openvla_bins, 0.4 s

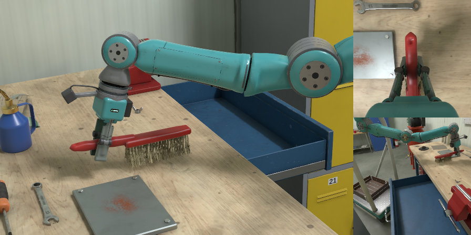R -171 75 1298, -24 93 27, -41 -35 84, 20. Camera 781, -5 -92 -39

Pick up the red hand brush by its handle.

132 82 146 146 69 119 1
